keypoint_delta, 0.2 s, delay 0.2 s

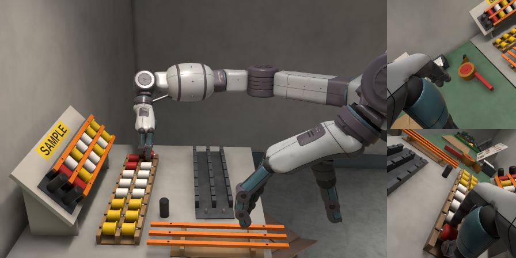R -158 672 1247, 0 99 -12, -2 -12 -99, 14, tips 21 34 153, 23 81 155, 9 54 86. L 156 391 525, 0 100 0, 100 0 -4, 119, tips 22 14 152, 30 -130 154, 6 -130 154. Base. Camera 726, 0 42 91, 100 0 0

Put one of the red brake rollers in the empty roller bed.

R541464452499499488500502515t501507498i501494498m500500495 L501500500 B500500500
